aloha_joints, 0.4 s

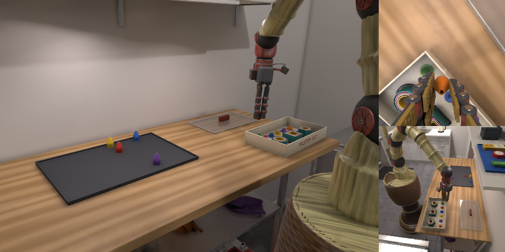R joints 54 17 29 83 1 52 -85, 386 -485 115, 1 2 -100, 49 -87 -1, 22. Torso joints 249. Base. Camera 136 634 446, 41 -85 -33, -90 -45 2
[0.947, 0.290, 0.503, 1.456, 0.022, 0.900, -1.479, 0.17, 0.249, 0.000, 0.000, 0.000]

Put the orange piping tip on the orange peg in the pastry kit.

[1.085, 0.415, 0.457, 1.318, 0.012, 0.956, -1.567, 0.09, 0.249, 0.000, 0.000, 0.000]
